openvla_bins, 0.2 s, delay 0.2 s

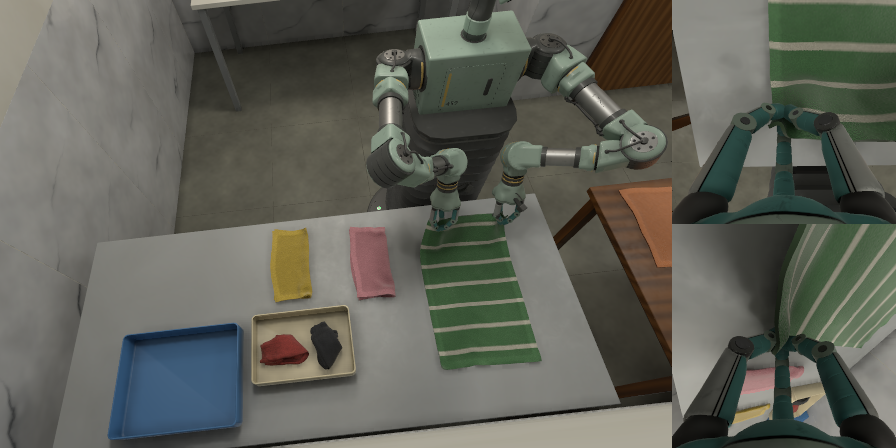R 345 6 1267, 8 77 64, -6 64 -76, 2, tips 0 -8 148, -3 6 143, -12 4 149. L 540 -14 1267, 8 77 64, -83 40 -38, 0, tips 0 6 147, 6 -2 147, -9 -5 148. Base. Camera 2029, -5 -48 -88

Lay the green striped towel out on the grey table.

128 124 140 137 125 125 49 128 128 128 128 128 128 128 128 128 127 124 139 137 126 128 48 128 128 128 128 128 128 128 128 128 128 128 128
